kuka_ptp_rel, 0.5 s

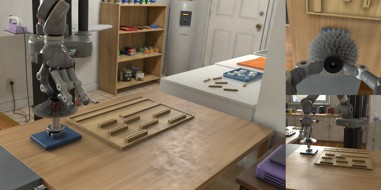R joints -2 33 -2 99 -13 56 -50, 623 2 163, 0 0 -100, 83 56 0, 41, tips 0 -34 158, 30 119 162, 0 31 160, -30 124 157. Torso joints 786. Base. Camera 1655 -3 529, -91 27 -32, 26 96 7

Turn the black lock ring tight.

PTP_REL {A1 10.31, A2 0.67, A3 13.19, A4 -0.25, A5 -9.61, A6 0.94, A7 -49.46}
GRIP(40.7)
SET_index({index_x 0.0, index_y -1.4, index_z 1.2})
